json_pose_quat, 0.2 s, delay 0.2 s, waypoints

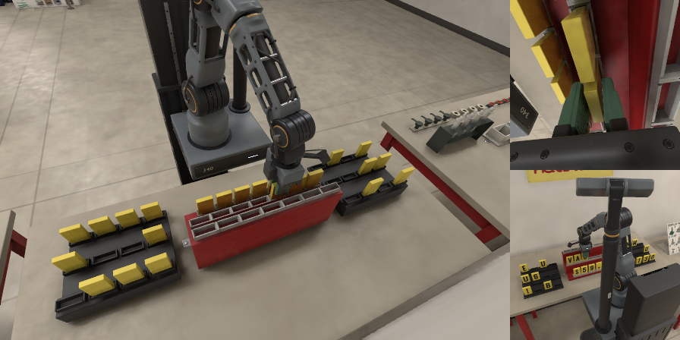R 413 83 140, 0 0 -100, 100 -4 0, 19. Base. Camera 730 -173 658, -57 32 -76, 42 91 6
{"arm": {"position": [0.413, 0.083, 0.140], "rotation": [0.002, 0.720, 0.694, 0.000], "gripper": 0.019}, "base": [0.000, 0.000, 0.000]}

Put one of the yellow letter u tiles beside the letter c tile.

{"arm": {"position": [0.413, 0.090, 0.180], "rotation": [-0.001, 0.720, 0.694, 0.005], "gripper": 0.031}}
